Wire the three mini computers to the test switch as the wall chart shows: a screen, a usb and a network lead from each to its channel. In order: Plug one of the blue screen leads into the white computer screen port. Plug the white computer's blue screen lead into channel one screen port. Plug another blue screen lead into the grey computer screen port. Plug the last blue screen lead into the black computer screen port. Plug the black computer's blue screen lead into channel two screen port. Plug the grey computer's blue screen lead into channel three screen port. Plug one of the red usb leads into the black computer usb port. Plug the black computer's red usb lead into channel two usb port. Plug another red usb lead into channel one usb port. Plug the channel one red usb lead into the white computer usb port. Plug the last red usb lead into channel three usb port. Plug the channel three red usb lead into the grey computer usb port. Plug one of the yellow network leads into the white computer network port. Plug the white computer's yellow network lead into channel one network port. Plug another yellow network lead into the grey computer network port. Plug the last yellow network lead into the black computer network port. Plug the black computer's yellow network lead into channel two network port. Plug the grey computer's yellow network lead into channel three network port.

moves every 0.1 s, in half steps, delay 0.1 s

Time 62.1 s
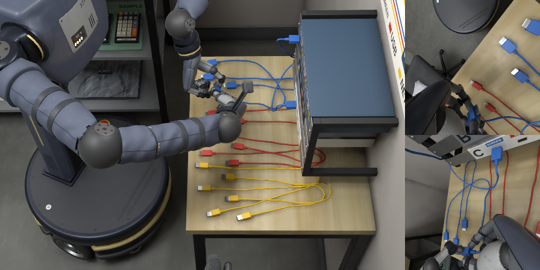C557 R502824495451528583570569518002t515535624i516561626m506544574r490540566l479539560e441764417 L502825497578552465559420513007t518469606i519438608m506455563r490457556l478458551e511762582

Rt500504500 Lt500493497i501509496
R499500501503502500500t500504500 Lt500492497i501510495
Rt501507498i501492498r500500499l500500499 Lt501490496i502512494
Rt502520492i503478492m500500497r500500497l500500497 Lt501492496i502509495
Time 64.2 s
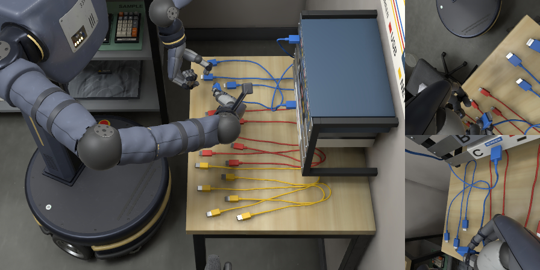C557 R502824495452527583570569519000t516538624i516557625m507546563r490542556l478542551e440765416 L492819501578552466559420512019t517477606i517429607m506456574r490460566l478461559e511758581

R503498497503506503500 L499502504496494504500
R507498496504512507500 L500506508493488507500
R513496493509522511500 L500510511492480511500
R517496491511528514500e489502489 L502512516487474516500
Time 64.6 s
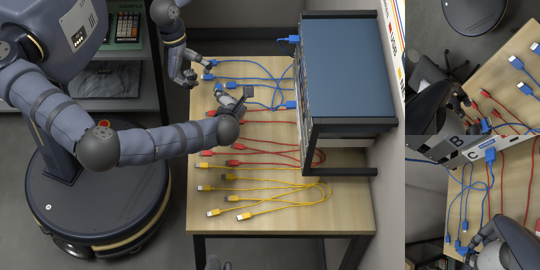C557 R504823494459521589568571515000t516538624i516557625m507546563r490542556l478542551e439766415 L492820503578555470561424521019t517477606i517429607m506456574r490460566l479461560e511760584

R518496490513532515500 L503514517486472517500
R518494490513532515500 L502514518486470517500
R517494491513532515500 L502514518485470516500
R517494491513532515500 L502514518483470517500
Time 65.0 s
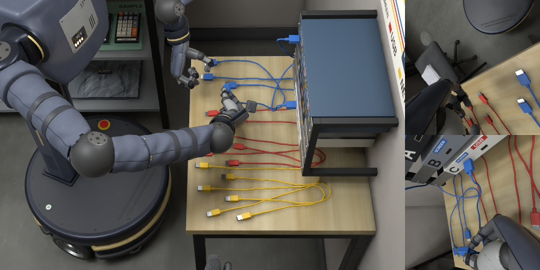C557 R508822492479509597562578506000t516538624i516557625m507546563r490542556l478542551e436766412 L493824507576562481563435543019t517477606i517429607m506456574r490460566l479461560e510766591

R517494491511532514500 L503514520485472519500e490516541
R518494493513532515500 L503514520486472517500
R518494493513532515500 L503514520486470517500
R515496493513532515500 L502514518486470517500
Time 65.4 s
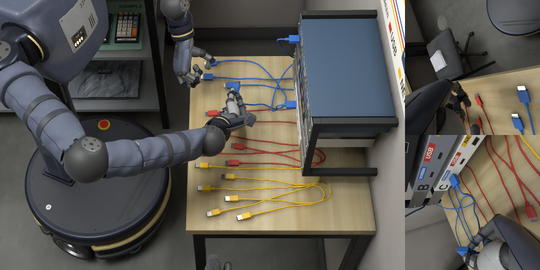C557 R513820491502498600554584500000t516538624i516557625m507546563r490542556l478542551e433767409 L493827511571570490559449563019t517477606i517429607m506456574r490460566l479461560e508770600

R515494493513532515500 L504512518485472516500
R517494494513530515500 L503512520485472516500
R518494496511530514500 L503514520486470517500
R517494494511532514500 L503514520486470517500
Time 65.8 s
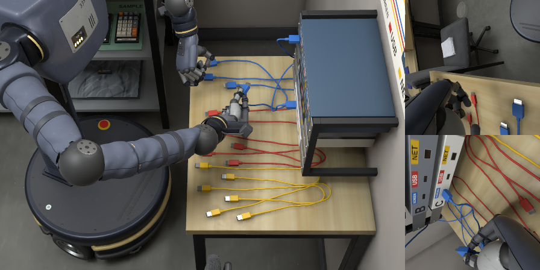C557 R518819489526491596543590497000t516538624i516557625m507546563r490542556l478542551e431766408 L494830516563578497549464580019t517477606i517429607m506456574r490460566l479461560e504774609

R518492493513532515500 L504514518486472517500
R517492494513532515500 L503514520485472516500
R517492497513532515500 L503514520483470517500
R518494496513532515500 L504514521485470519500
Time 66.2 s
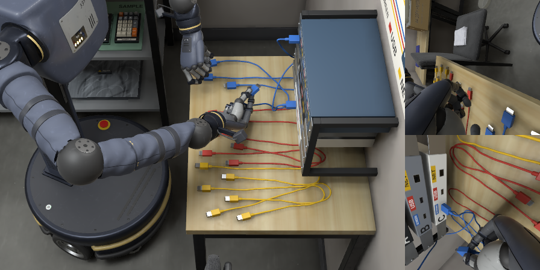C557 R523817488549486586532595497000t516538624i516557625m507546563r490542556l478542551e431764408 L494833520553585500533479592019t517477606i517429607m506456574r490460566l479461560e499777618

R518492496513530515500 L504514521486472517500
R518492496513530515500 L504514518486472517500
R518492498511532514500 L503514520486470517500
R520492497511532514500 L504514521485472516500
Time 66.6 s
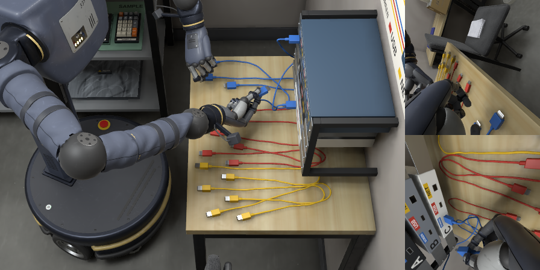C557 R528815486569486571521598500000t516538624i516558625m507545563r490542556l478542551e433761410 L494837524541591501514493599019t517477606i517429607m506456574r490460566l479461560e493779625

R520492497513532515500e516486515 L503512517487478513500
R524494498513532515500e519488518 L503508511492484509500
R534494500513532515500e527486527 L501504504496490504500
R541494501511530514500e533484535
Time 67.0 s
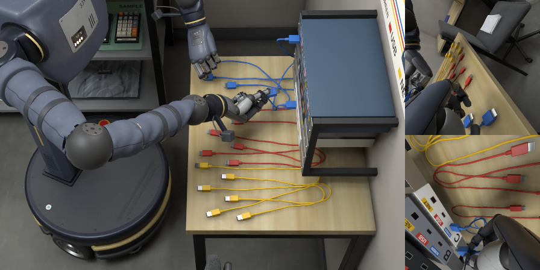C557 R534814485585489551510599506000t516538624i516558625m507545563r490542556l478542551e438758414 L495839527534594499501500600019t517477606i517429607m506456574r490460566l479461560e489780630

R537496503510524513500
R528500503507518510500
R516498501 L500498500
R504500499
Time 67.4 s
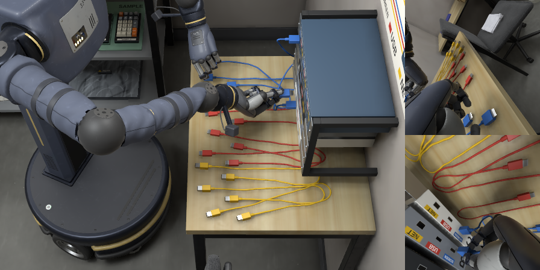C557 R540814485592493538504599510000t516538624i516558625m507545563r490542556l478542551e443755420 L495839527534594499501500600019t517477606i517429607m506456574r490460566l479461560e489780630

hold
hold
R506500500499502501500
R513500501497502503500
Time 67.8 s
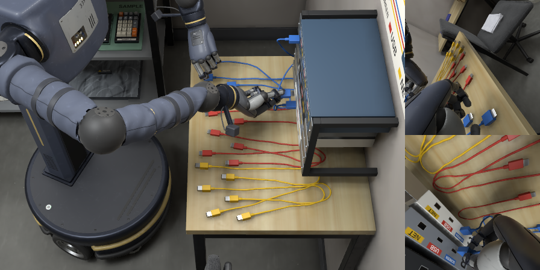C557 R541814485592493538503600509000t516538624i516558625m507545563r490542556l478542551e443754421 L495839527534594499501500600019t517477606i517429607m506456574r490460566l479461560e489780630

R516498501
R514498500499500501500
R511500497
R510500496
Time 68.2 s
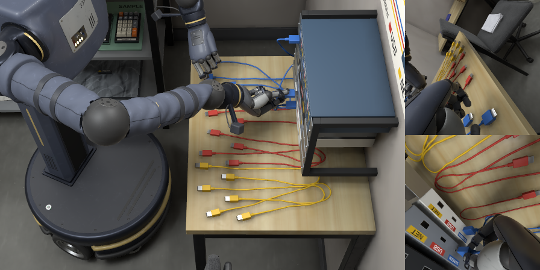C557 R543814485592495538502600508000t516538624i516558625m507545563r490542556l478542551e445752424 L495839527535594499501500600019t517477606i517429607m506456574r490460566l479461560e489780630

R510500499
hold
hold
R510498499508500500500
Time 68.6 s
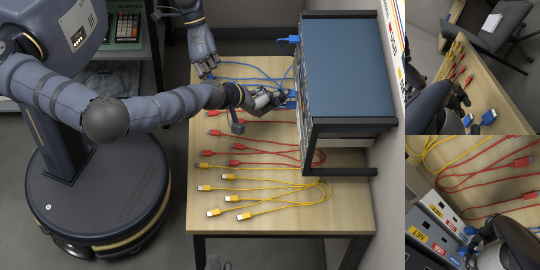C557 R543814485592495538502600509000t515538624i516558625m507545563r490542556l478542551e445752424 L494839527535594499501500600019t517477606i517429607m506456574r490460566l479461560e489780630

R514498497516500498500
R520498494513502498500
R525498494507502499500
R530496496
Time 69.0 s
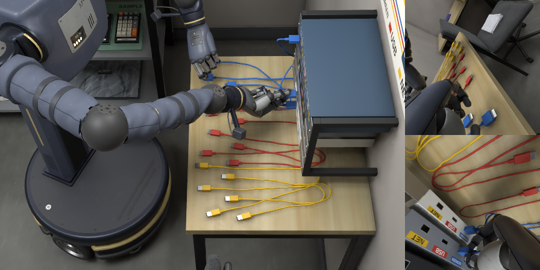C557 R545814484592491537502599517000t514539624i516558625m507545563r490542556l478542551e444756422 L494838527535594499501500600019t517477606i517429607m506456574r490460566l479461560e489780630

R531496497
R527496496
hold
hold
